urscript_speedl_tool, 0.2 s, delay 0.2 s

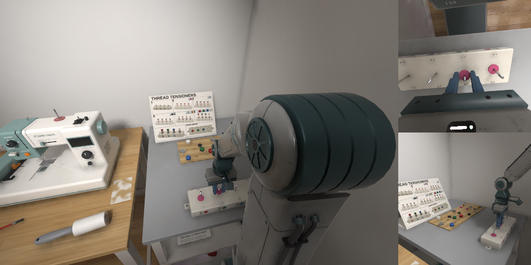R 83 560 384, 0 100 0, -97 0 -22, 27. Base. Camera 633, 0 57 82, 100 0 0

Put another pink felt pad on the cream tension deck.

speedl(in_tool([-0.003, -0.001, 0.016, 0.00, 0.00, 0.00]), a=5)
rq_move(255)
set_base([0.000, 0.000, 0.00])
